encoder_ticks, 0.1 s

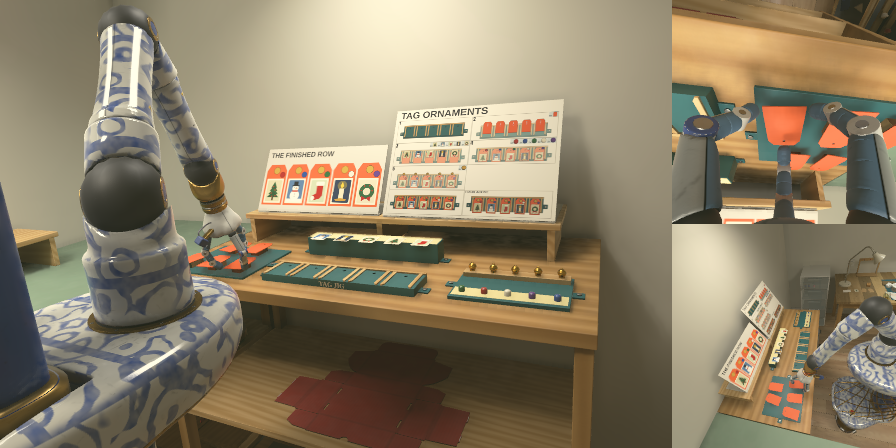R joints -40 38 -14 114 5 13 -42, 507 207 889, 31 3 -95, 37 92 14, 65, tips 0 -40 147, 35 20 147, -35 20 147. Torso joints 585. Base. Camera -402 -580 1248, 85 46 -24, 46 -89 -9
1593,2476,1887,3345,2108,2195,1568,65,0,-40,147,35,20,147,-35,20,147,585,0,0,2048

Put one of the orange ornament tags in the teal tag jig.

1594,2476,1888,3345,2108,2195,1568,57,0,-34,147,30,17,147,-30,17,147,585,0,0,2048
